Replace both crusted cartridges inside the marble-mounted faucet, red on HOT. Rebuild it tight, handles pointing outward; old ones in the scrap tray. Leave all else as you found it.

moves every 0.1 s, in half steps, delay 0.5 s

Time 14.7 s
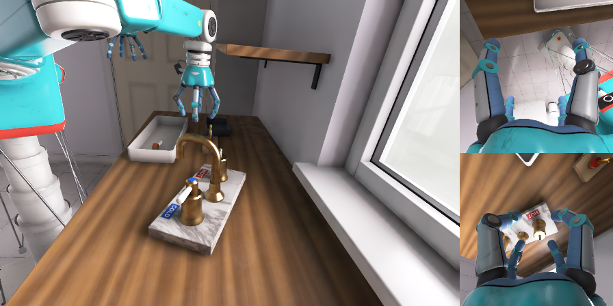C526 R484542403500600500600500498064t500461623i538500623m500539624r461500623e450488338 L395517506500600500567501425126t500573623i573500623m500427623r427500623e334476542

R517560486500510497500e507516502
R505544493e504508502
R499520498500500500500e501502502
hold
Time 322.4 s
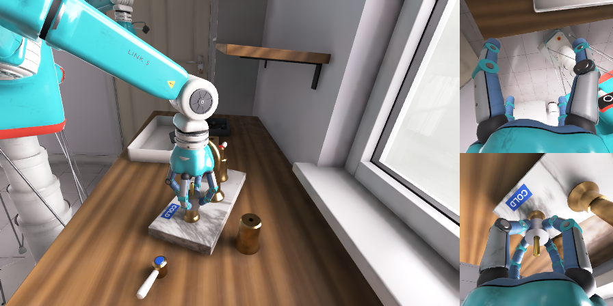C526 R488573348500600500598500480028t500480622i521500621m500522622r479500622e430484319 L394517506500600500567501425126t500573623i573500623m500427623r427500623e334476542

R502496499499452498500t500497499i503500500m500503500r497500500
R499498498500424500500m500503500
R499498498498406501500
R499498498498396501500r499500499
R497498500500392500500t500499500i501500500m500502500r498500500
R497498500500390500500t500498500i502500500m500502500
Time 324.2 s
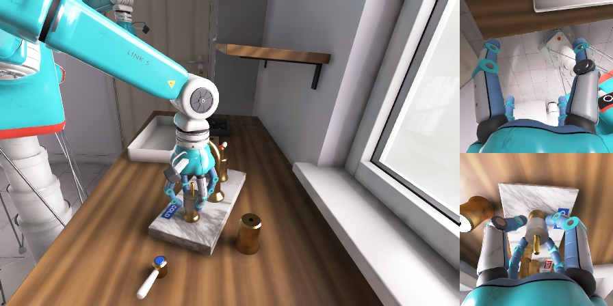C526 R488572348500600500438500579044t500471623i528500623m500528623r472500623e430485318 L394517506500600500567501425126t500573623i573500623m500427623r427500623e334476542

R499498498500450500500t500507497i488500495m500489496r511500496
R499500498500484500500t500515491i475500485m500476486r524500486
Rt500520487i469500479m500469480r530500480
R500498500500506500500t500518490i472500483m500473483r527500483
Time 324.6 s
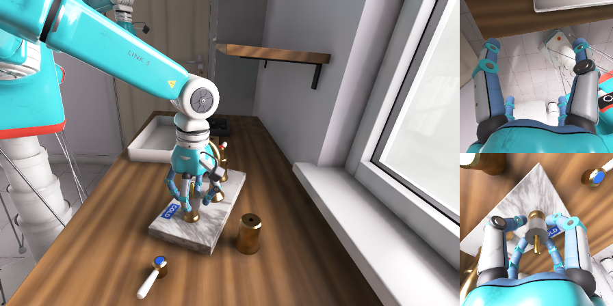C526 R488572348500600500400500507043t500472623i528500623m500528623r472500623e430486318 L394517506500600500567501425126t500573623i573500623m500427623r427500623e334476542

R500498500500542500500i473500484m500473485r527500484
R500498500502580499500
R500496500500600497500
R500496500500606500500
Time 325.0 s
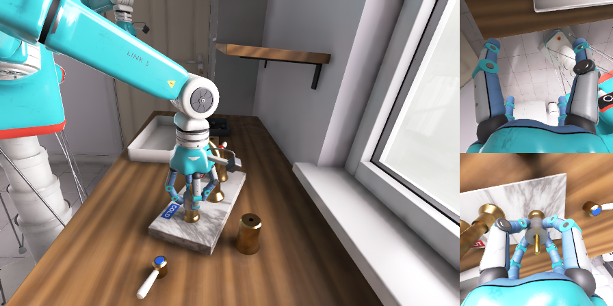C526 R488572348500600500406500467031t500478622i522500623m500522623r478500623e430486318 L394517506500600500567501425126t500573623i573500623m500427623r427500623e334476542

R500498500500608500500
R500496500502610499500
R500496500502610499500t500518490i471500482m500472483r528500483e498504497
R500496500500610500500t500517491i473500483m500473484r527500484
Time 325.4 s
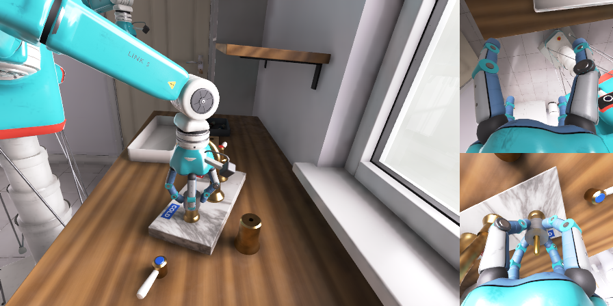C526 R488572348500600500400500498029t500479622i521500622m500522622r479500622e430485318 L394517506500600500567501425126t500573623i573500623m500427623r427500623e334476542

R500496500500612500500t500518490i471500482m500472483r528500483
R500496500502612499500t500521488i468500479m500468480r531500480
R500496500500610497500t500523486i465500475m500465476r534500476
R500496500502610499500t500524485i464500473m500464474r536500474
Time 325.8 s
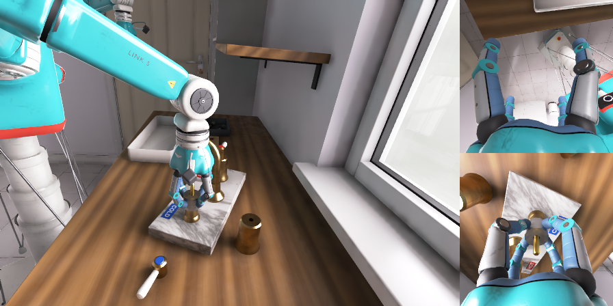C526 R488572348500600500430500571029t500479622i521500622m500522622r479500622e430485318 L394517506500600500567501425126t500573623i573500623m500427623r427500623e334476542

R500496500502610499500
R500496500500610500500
R500496500500610500500
R500496500502610499500t500522487i467500477m500467477r533500477e500506497
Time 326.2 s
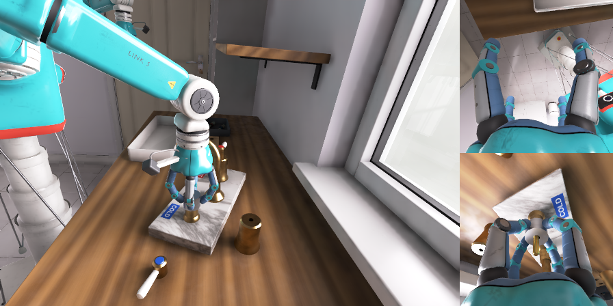C526 R488572348500600500507500600029t500479622i521500622m500522622r479500622e430485318 L394517506500600500567501425126t500573623i573500623m500427623r427500623e334476542

R500496500502606499500t500523486i465500476m500466476r534500476
R502494499500592500500t500522487i467500477m500467477r533500477
R502494499500556500500t500523486i465500476m500466476r534500476
Rt500524485i464500474m500464474r536500474
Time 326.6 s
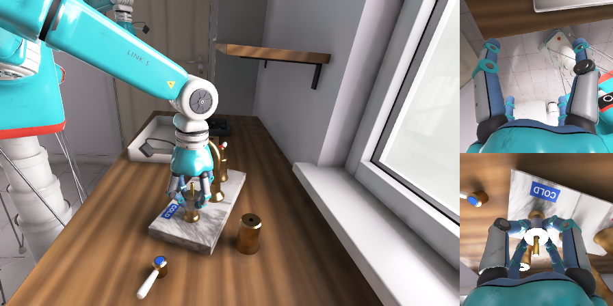C526 R488573348500600500578500562029t500479622i521500622m500521622r479500622e430484319 L394517506500600500567501425126t500573623i573500623m500427623r427500623e334476542

hold
R500496500499500498500
hold
hold
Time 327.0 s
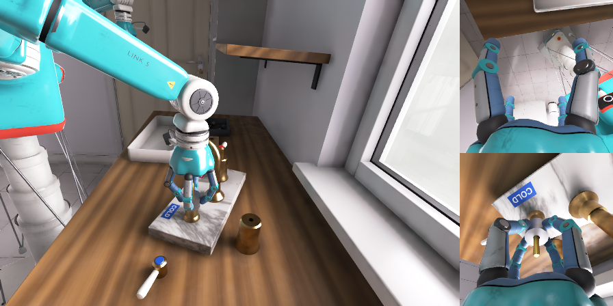C526 R488573348500600500599500489029t500479622i521500622m500521622r479500622e430485318 L394517506500600500567501425126t500573623i573500623m500427623r427500623e334476542

R502494499t500519489i471500482m500471482r529500482
R502494499500496500500t500507498i489500496m500489496r511500496
R502494499500488500500t500499500i501500500m500501500r499500500
R500496500500478500500t500498500i502500500m500502500r498500500
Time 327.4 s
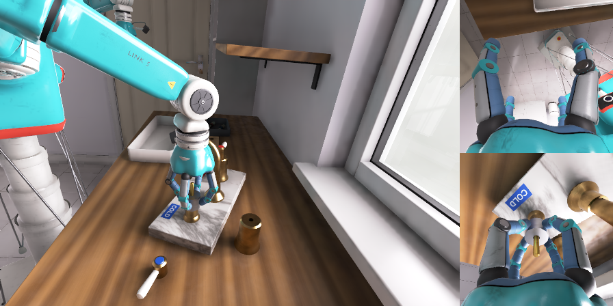C526 R488573348500600500598500480029t500479622i521500622m500521622r479500622e430485318 L394517506500600500567501425126t500573623i573500623m500427623r427500623e334476542

R500496500500452500500t500498500i503500500m500503500r497500500
R499498498500424500500t500498500m500503500
R499498498500406500500t500499500i502500500
R499498498498394501500t500499499
R499498498498390501500i502500500m500501500r498500500
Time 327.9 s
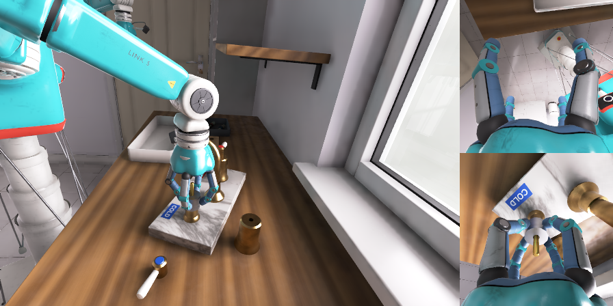C526 R488572348500600500599500484031t500478622i522500623m500522623r478500623e430485318 L394517506500600500567501425126t500573623i573500623m500427623r427500623e334476542

R497498500500390500500t500499500i503500500m500502500
R497498500500390500500t500498501r497500500
R499498498498390501500t500498501m500502500e498506497
R500498500498390501500t500498501
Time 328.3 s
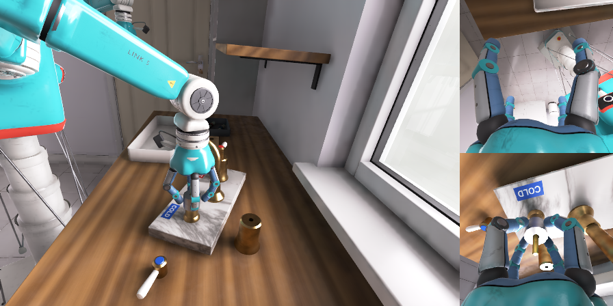C526 R488572348500600500594500534037t500475622i525500623m500525622r475500623e430485318 L394517506500600500567501425126t500573623i573500623m500427623r427500623e334476542

R500496500500390500500i501500500
R499498498500390500500
R499498498500390500500
R500498500500390500500
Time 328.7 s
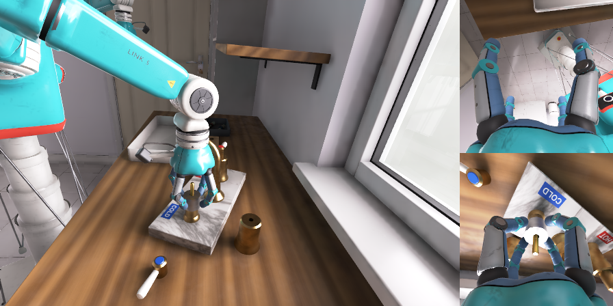C526 R488572348500600500537500593040t500473622i527500623m500527623r473500623e430484318 L394517506500600500567501425126t500573623i573500623m500427623r427500623e334476542

R500498500500390500500
R497498500500390500500
R497496500497392500500t500504500i496500500m500497500r504500500
R499496498497400500500t500512500i489500500m500489500r511500500e500508497
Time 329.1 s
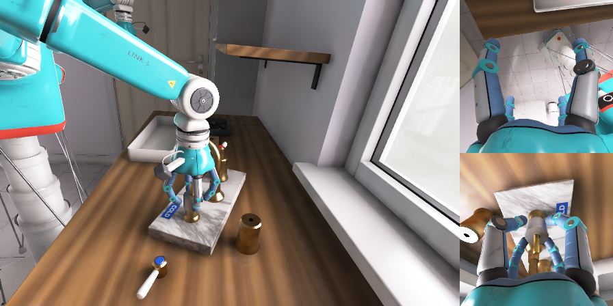C526 R488572348500600500456500590043t500472623i528500623m500528623r472500623e430485318 L394517506500600500567501425126t500573623i573500623m500427623r427500623e334476542

R499498498500416500500t500511500i489500500r511500500
R500498500500450500500t500507498i490500497m500490497r510500497
R499498498500482500500t500514491i478500488m500478488r521500488
R499500498t500523484i467500477m500467477r532500477
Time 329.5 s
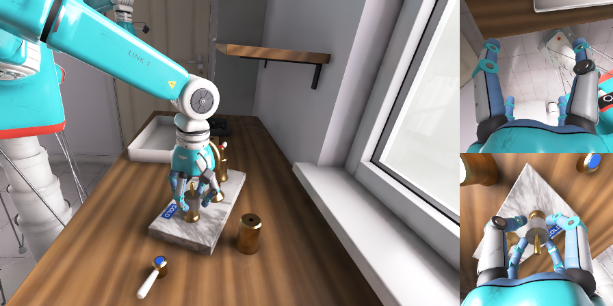C526 R488572348500600500404500527043t500472623i529500623m500528623r472500623e430485318 L394517506500600500567501425126t500573623i573500623m500427623r427500623e334476542

R499500498500508500500t500525484i466500476m500466476r533500476
R499498498500542500500i466500476m500466476r534500477
R499498498502578499500t500524484i466500475m500465475r534500476
R499498498502600499500t500525484i465500475r534500475
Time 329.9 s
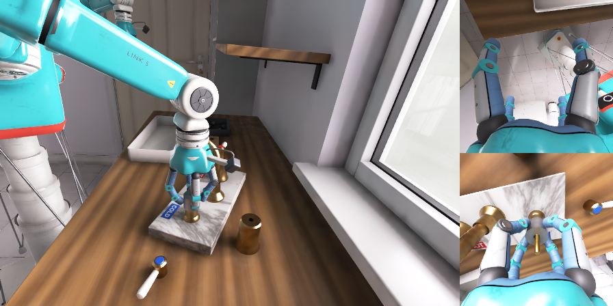C526 R488572348500600500405500468031t500478624i523500624m500523624r478500624e430486318 L394517506500600500567501425126t500573623i573500623m500427623r427500623e334476542

R500496500500608500500i465500474m500464474r535500475
R500496500500610500500
R500496500502610499500
R500496500502610499500
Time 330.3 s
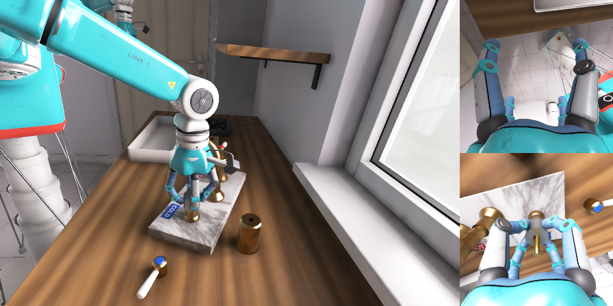C526 R488573348500600500401500488028t500480622i521500622m500521622r479500622e430486318 L394517506500600500567501425126t500573623i573500623m500427623r427500623e334476542

R500496500502610499500
R500496500502610499500e498504497
R500496500500610500500
R500496500500610500500
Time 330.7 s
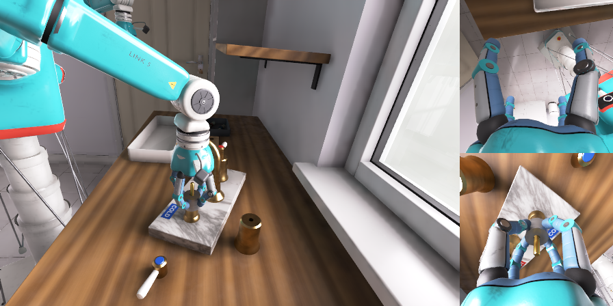C526 R488573348500600500417500556028t500480622i521500622m500521622r479500622e430485318 L394517506500600500567501425126t500573623i573500623m500427623r427500623e334476542

R500496500500610497500
R500496500500610497500
R500496500502610499500
R501496502502610499500
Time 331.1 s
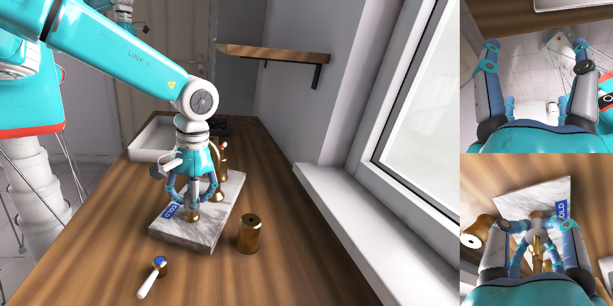C526 R488573348500600500496500600028t500480622i521500622m500521622r479500622e430485318 L394517506500600500567501425126t500573623i573500623m500427623r427500623e334476542

R501496502500610500500
R500496500500604500500e500506497
R502496499502594499500
R502496499502558499500
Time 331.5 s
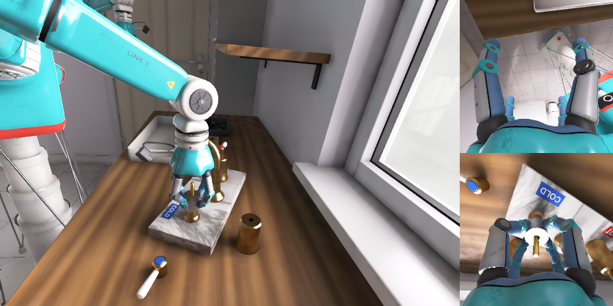C526 R488573348500600500564500577028t500480622i521500622m500521622r479500622e430485318 L394517506500600500567501425126t500573623i573500623m500427623r427500623e334476542

hold
hold
hold
Rt500513494i480500490m500479490r520500490
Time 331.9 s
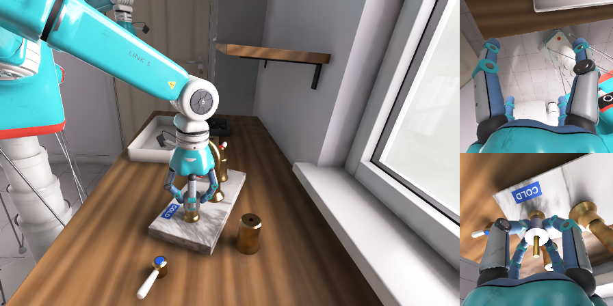C526 R488573348500600500600500506028t500480622i521500622m500521622r479500622e430485318 L394517506500600500567501425126t500573623i573500623m500427623r427500623e334476542

R502494499499496498500t500499500i499500500m500499500r501500500
R502494499499488498500t500499500i501500500m500501500r499500500
R500496500500478500500t500498500i502500500m500502500r498500500
R500496500500450500500t500498499i503500499m500503499r497500499
R500498500498422501500t500498499
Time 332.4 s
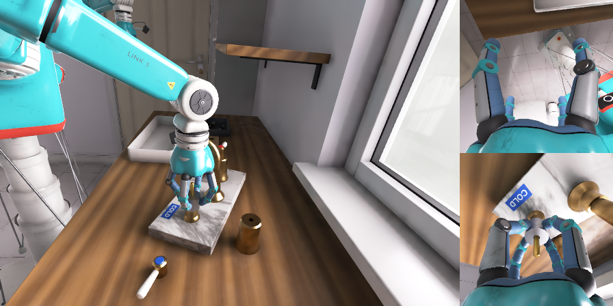C526 R488573348500600500598500480028t500480622i521500622m500521622r479500622e430485318 L394517506500600500567501425126t500573623i573500623m500427623r427500623e334476542

R499498498498404501500i502500500
R499498498498396501500m500502500
R499498498500392500500
R497498500500390500500i501500500r499500500
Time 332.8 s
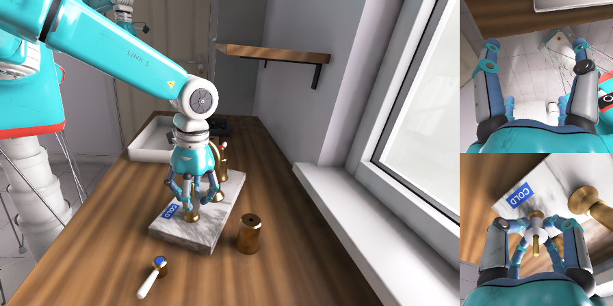C526 R488572348500600500600500494034t500476623i524500623m500524623r476500623e430485318 L394517506500600500567501425126t500573623i573500623m500427623r427500623e334476542

R497498500498390501500t500498501i502500501m500502501r498500501
R499498498498390501500
R499498498500390500500t500498501i502500501m500502501r498500501
R500498500500390500500t500502501i496500501m500497501r503500501e498504497
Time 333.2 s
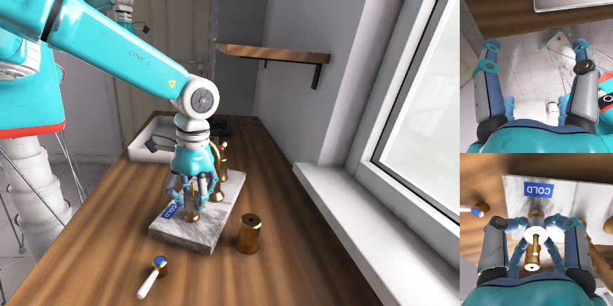C526 R488572348500600500578500562038t500474622i526500622m500526622r474500622e430485318 L394517506500600500567501425126t500573623i573500623m500427623r427500623e334476542

R500498500500398500500t500511500i489500500m500489500r511500500
R500496500500414500500t500507498i489500496m500490497r510500497
R499498498498448501500t500516492i475500487m500476488r524500488
Rt500523485i464500475m500466477r532500477
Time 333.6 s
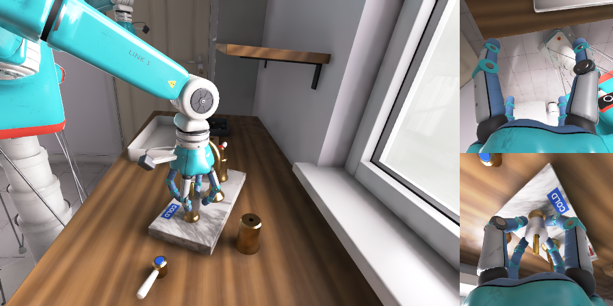C526 R488572348500600500506500600041t500473622i527500623m500527623r473500623e430485319 L394517506500600500567501425126t500573623i573500623m500427623r427500623e334476542

Rt500518490i471500482m500473484r526500484
R499496498502506499500i471500483r525500485
R499496498500542497500r525500486
R499496498499582498500
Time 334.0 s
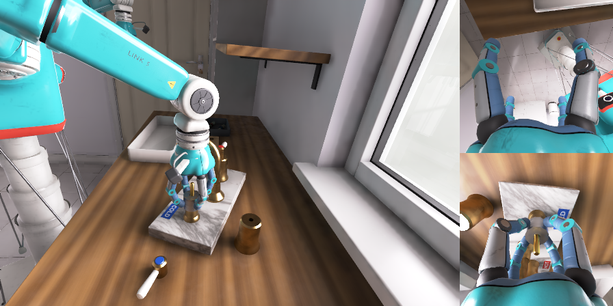C526 R488572348500600500441500581032t500477623i523500624m500523623r478500623e430485318 L394517506500600500567501425126t500573623i573500623m500427623r427500623e334476542

R499496498500602500500
R499496498502608499500
R497496500502610499500e498504497
R498496501502610499500
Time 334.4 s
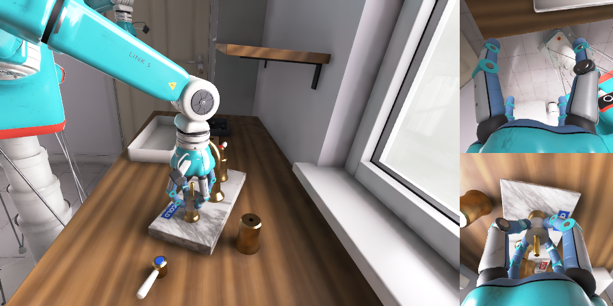C526 R488573348500600500443500582030t500479622i522500623m500522622r479500622e430485318 L394517506500600500567501425126t500573623i573500623m500427623r427500623e334476542

R498496501502610499500t500518490i469500481m501472483r527500484
R498496501500610500500t500521488i466500478m501469480r530500481
R500496500500610500500t500524485i464500474m501466476r533500477
R500496500502610499500t500525485i464500473m501465475r535500475
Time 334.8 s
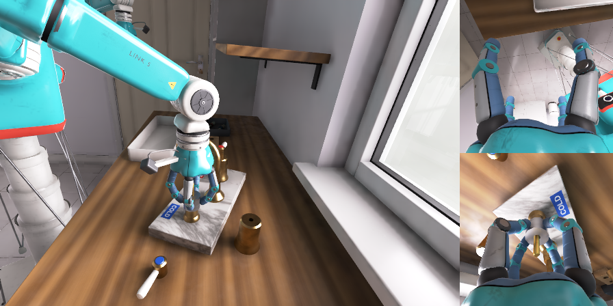C526 R488573348500600500516500599030t500479622i523500623m500522622r479500622e431485319 L395517506500600500567501425126t500573623i573500623m500427623r427500623e334476542

R500496500502608499500i464500474
R500494500502598499500m501466476
R500494500500562500500
R500496500500526500500
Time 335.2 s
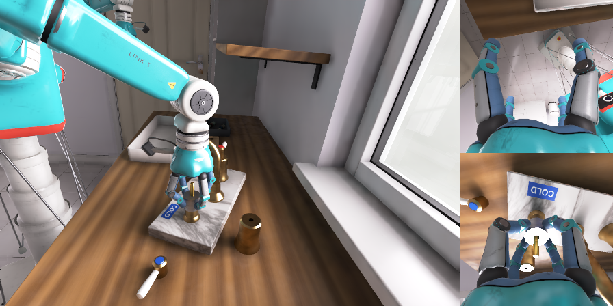C526 R488573348500600500584500555029t500479622i521500622m500521622r479500622e431485319 L394517506500600500567501425126t500573623i573500623m500427623r427500623e334476542

hold
hold
Rt500519489i471500483m501472483r528500483
R500494500t500507497i489500496m500490496r511500496
